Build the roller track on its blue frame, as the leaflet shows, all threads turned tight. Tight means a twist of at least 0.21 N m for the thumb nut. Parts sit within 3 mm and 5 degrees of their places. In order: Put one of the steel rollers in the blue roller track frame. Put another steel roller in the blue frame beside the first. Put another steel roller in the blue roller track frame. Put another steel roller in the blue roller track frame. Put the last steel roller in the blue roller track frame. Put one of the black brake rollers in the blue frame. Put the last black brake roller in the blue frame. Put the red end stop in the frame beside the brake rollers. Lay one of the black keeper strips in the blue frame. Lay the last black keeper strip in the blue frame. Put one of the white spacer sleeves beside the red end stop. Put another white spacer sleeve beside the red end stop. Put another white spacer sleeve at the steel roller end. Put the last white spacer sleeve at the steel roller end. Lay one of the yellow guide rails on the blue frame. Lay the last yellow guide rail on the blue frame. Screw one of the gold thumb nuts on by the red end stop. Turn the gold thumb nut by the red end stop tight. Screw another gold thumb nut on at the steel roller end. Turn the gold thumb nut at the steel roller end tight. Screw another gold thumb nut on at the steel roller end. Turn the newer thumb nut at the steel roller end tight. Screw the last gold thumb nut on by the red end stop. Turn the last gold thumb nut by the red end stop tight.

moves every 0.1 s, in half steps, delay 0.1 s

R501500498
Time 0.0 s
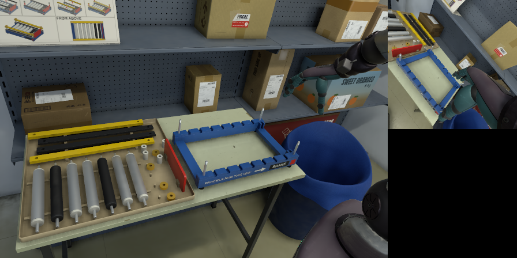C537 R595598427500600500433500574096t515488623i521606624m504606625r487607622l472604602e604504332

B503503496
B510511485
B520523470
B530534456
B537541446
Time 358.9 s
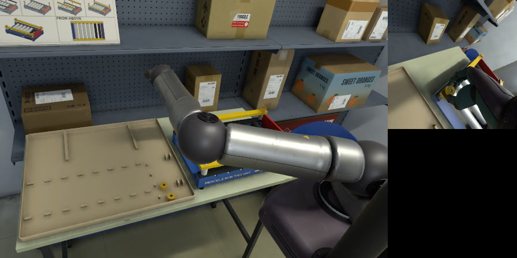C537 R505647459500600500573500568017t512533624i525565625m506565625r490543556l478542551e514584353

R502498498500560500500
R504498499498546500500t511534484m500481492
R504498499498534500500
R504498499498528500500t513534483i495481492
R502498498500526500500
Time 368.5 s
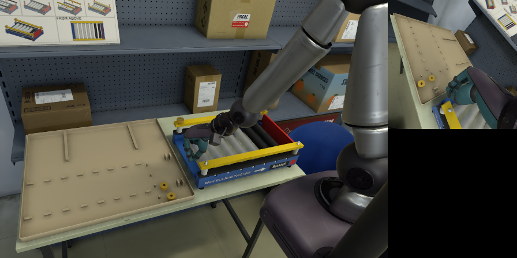C537 R517643405500600500412500548000t515542624i524550625m506550625r490540563l479539557e574511377

R536484505500448500500r500501498
R534486505500450500500
R533486507500450502500
R533486507500450502500
R531486509500452502500
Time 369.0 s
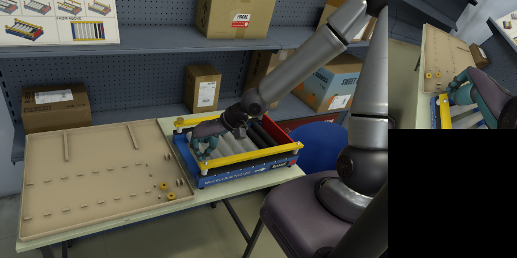C537 R523641405501600499401501515000t515541624i523550625m507550625r490541561l479540555e597515395

R527486510502458502500
R521492507502468502500
R514500504502478502500
R508510501
R504514499
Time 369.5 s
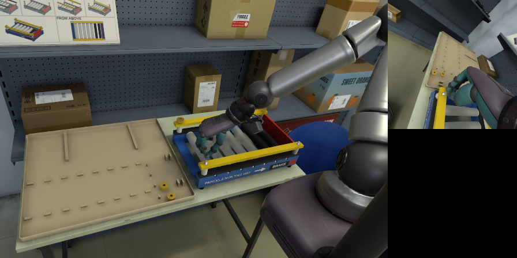C537 R528640407500600500400500491000t515541624i523550625m507550625r490541561l479540555e622531411

hold
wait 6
R500498498
hold
hold
R498496498500504500500i500498499
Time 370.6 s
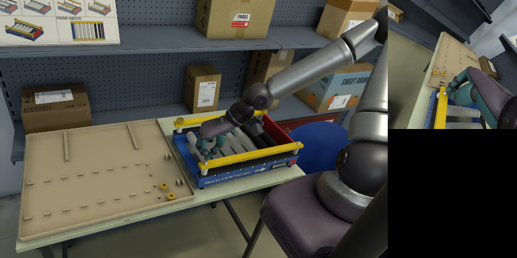C537 R528642407500600500401500490000t515541624i523550625m507550625r490541561l479540555e622533413

R494492497500512500500t500498500i501504500m500505500r500500501l500499501
R487494494500524500500t500488501i501514502m500514501r500499503l500499503
R481496493500534500500t500482501i502518501m500515500r500499505l500498503
R473498492500542500500t500484500i500518500m500516500
R471498494500548500500i499510499l500500502
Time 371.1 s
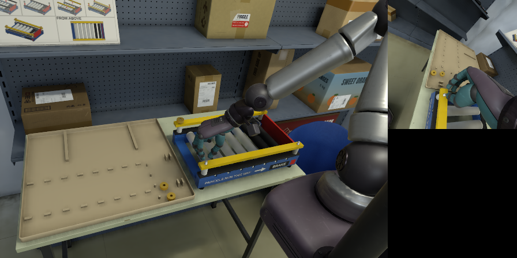C537 R527641406500600500400500497008t515536624i524558626m507559625r490540563l479539557e614525408

R468498495500552502500
R468498497502554502500
R468498499502552502500
R468498497502552500500
R470500496502552500500
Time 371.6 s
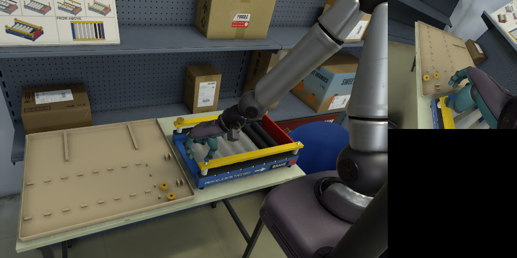C537 R520642405500600499405501532033t515523624i524571626m507571625r490540566l478539560e586512387

R470504496502554500500
R468506495502554500500
R468508495502554500500
R469510493502554500500
R471512494502554498500
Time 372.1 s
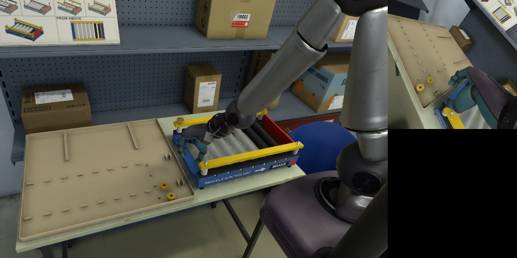C537 R514643404500600499422501563033t515523624i524571626m507571625r490540566l478539560e567511368

R469514491502554498500
R469514493502554500500
R467516493502554500500
R467516493502554502500
R463516492502554502500
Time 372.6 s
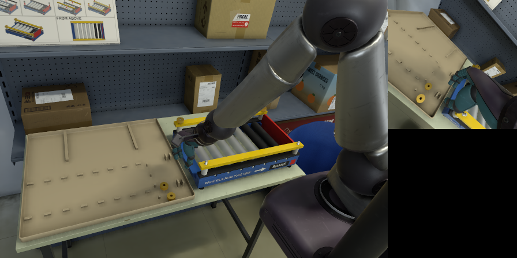C537 R509647403501600499450502587033t515523624i524571626m507571625r490540566l478539560e549520341

R461516492504552503500
R463520492504552503500e448698334
R467526493502552500500e462686375
R473532494502548500500e472664415
R476536496502544500500
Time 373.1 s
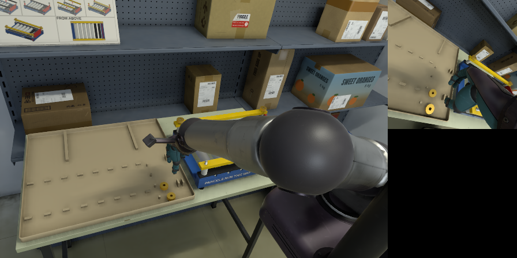C537 R502651402500600499480501598033t515523624i524571626m507571625r490540566l478539560e536552306

R480538497500536500500
R484540498500530500500
R488544498500522500500
R492550499500518500500
R496546499500512500500
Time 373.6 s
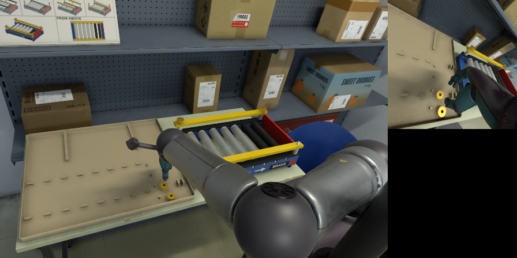C537 R497658401500600500507500600033t515523624i524571626m507571625r490540566l478539560e533573299

R498538500
R500524500
hold
R502504500
hold
